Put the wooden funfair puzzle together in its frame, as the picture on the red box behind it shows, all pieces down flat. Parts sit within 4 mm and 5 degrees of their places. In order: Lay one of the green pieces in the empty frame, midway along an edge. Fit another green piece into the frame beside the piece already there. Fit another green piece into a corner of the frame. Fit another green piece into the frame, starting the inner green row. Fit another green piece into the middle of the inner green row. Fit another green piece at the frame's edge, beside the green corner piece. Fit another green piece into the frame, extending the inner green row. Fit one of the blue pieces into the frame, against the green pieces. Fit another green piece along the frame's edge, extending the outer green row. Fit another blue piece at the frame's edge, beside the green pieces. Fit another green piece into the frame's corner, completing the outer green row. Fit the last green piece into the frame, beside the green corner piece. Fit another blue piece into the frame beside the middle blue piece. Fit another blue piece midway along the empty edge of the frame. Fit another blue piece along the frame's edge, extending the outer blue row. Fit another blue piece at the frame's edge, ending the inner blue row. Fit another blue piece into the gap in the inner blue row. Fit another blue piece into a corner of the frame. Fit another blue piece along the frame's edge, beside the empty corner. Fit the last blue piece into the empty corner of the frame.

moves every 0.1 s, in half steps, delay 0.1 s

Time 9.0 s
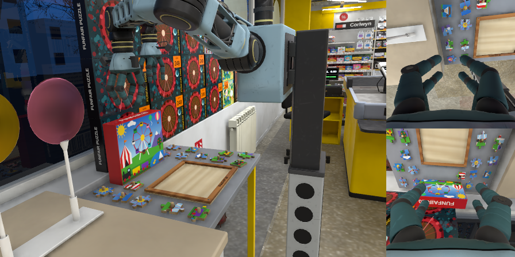C514 R456517537500600501465500406086t519450631i519552631m481552631r481448631e524455572 L448527459501600500551500586032t519524631i519476631m481476631r481524631e492470397

R540612607500440504500t500512500i500488500m500488500r500512500 L591646514497456495500
R542618611500438504500t500512500i500489500m500489500r500511500 L597652514497454495500
R544620612500436504500t500511500i500489500m500489500r500511500 L600654515497454493500
R545620614500436504500t500512500i500489500m500489500r500511500 L602654514498454492500
R547622613500434504500t500510500i500488500m500488500r500512500 L603654511500454491500e490610489
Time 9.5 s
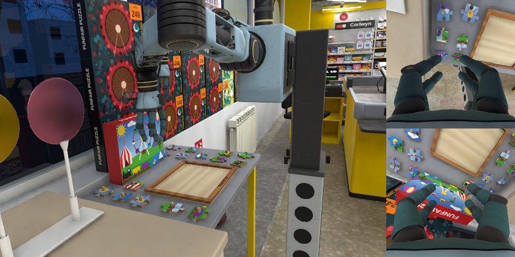C514 R463539558496600499505500400053t519467631i519536631m481536631r481464631e529461591 L465556461505600498523501597032t519524631i519476631m481476631r481524631e491480394

R547620613500434504500t500505500i500489500m500489500r500511500 L603654511501452493500e524668480
R547620613500436504500t500504500i500494500m500494500r500506500e546580587 L604654513501452493500e547690482
R548620615498436505500t500503499i500497499m500497499r500503499e553598588 L604652513500452496500e565682493
R549622616498436505500t500507499i500493498m500493498r500507498e557600579 L602648514500454496500e574650502
R549622618498436505500t500501500i500499500m500499500r500501500e560600567 L598642515500456496500e577624508
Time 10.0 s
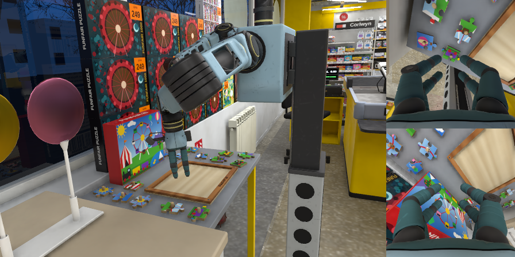C514 R471562579494600496547499412033t519476631i519525631m481525631r481475631e537474609 L484587463511599501492500600032t519524631i519476631m481476631r481524631e495508392

R550622620498436505500e559598554 L584622513500462496500
R552622619498436505500e553590541 L569598509501470497500
R552622619497436504500t500498500i500501500m500501500r500499500 L546566505501480497500
R552622619497436504500 L529542501502488499500
R549618616497436504500 L513526500
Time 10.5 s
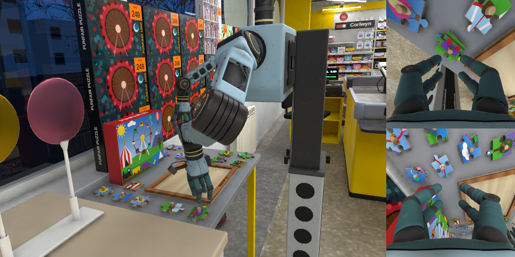C514 R480586602494599490580499440032t519476631i519524631m481524631r481476631e548492620 L498608466513599504470500595032t519524631i519476631m481476631r481524631e508527393

R546612611497440504500 L506518499
R539598597499448503500 L502512499
R532580578499458503500 L502506499
R522556551499470503500
R515538531
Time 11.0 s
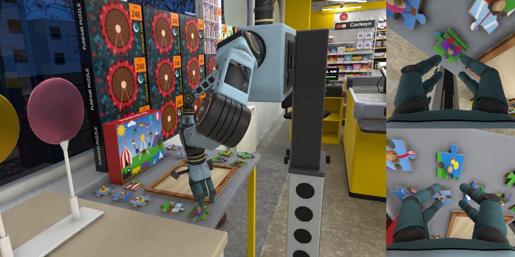C514 R488607622497599486596499473032t519476631i519524631m481524631r481476631e551506620 L500611466513599505468500595032t519524631i519476631m481476631r481524631e510529394

R507520514501492502500
R503512505
hold
hold
hold
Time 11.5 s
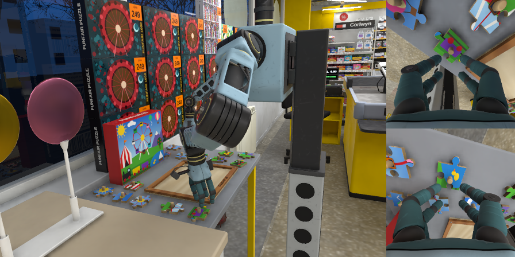C514 R490611625497599486598500478032t519476631i519524631m481524631r481476631e551510619 L500611466513599505468500595032t519524631i519476631m481476631r481524631e510529394

hold
hold
hold
R501496497 L499500498
hold
hold
R504498498
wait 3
R500514500t500505500i500495500m500495500r500505500 L503514501t500494500i500505500m500505500r500495500
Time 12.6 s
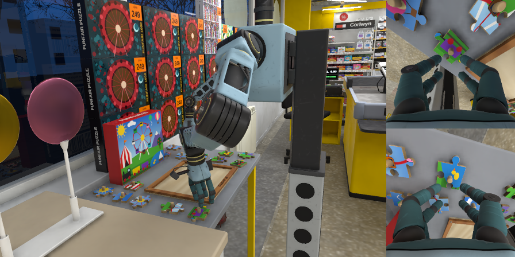C514 R490611625497599486598500478032t519476631i519524631m481524631r481476631e551510619 L499611466513599505468500595032t519524631i519476631m481476631r481524631e509529394

R500528500 L505530502
R500538500t500505500 L505540502i500505500m500505500r500495500
R500536500t500505500i500495500m500495500r500505500 L505540502t500494500i500505500m500505500r500495500
R502528499t500505500i500495500m500495500r500505500 L502532499t500494500i500505500m500505500r500495500
R502520499t500505500r500505500 L502522499i500505500m500505500r500495500
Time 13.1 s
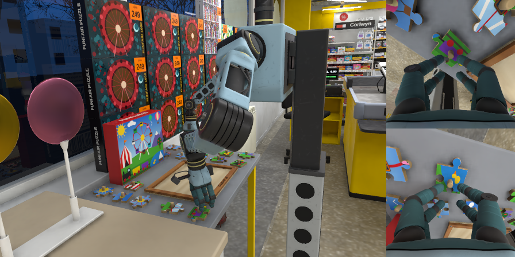C514 R489615625497599486598499478022t519481631i519519631m481519631r481481631e549513617 L500616466513599505468500595020t519518631i519481631m481481631r481519631e511532395

R502510499t500505500i500495500m500495500r500505500 Lt500494500i500505500m500505500r500495500
Rt500505500i500495500m500495500r500505500 Lt500494500i500505500m500505500r500495500
Rt500505500i500495500m500495500r500505500 Li500505500m500505500r500495500
Rt500501500i500498500m500495500r500505500 Lt500500499i500501500m500505500r500495500
Rt500499500i500501500m500495500r500505500 Lt500501499m500505500r500495500
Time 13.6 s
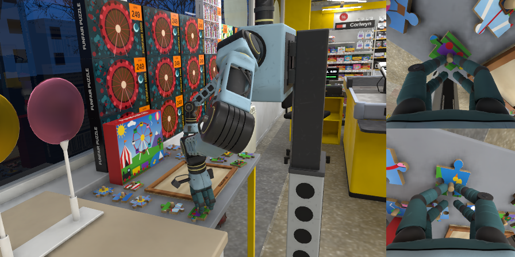C514 R489618625497599486597500478009t519488631i519513631m481512631r481488631e548515616 L500618466513599505468500595009t519511632i519486632m481488631r481512631e512533396

Rm500495500r500505500 Lm500505500r500495500
Rm500495500r500505500 Lt500498499i500502499m500501499r500499499
Rt500502499i500497499m500499499r500501499 Lt500494498i500507497m500505497r500495497
Rt500506498i500491497m500494497r500506497 Lt500491497i500512496m500509495r500491495
Rt500509497i500486495m500490495r500510495 Lt500490496i500514494m500511494r500488494
Rt500510496i500486494m500488494r500512494 L502494499
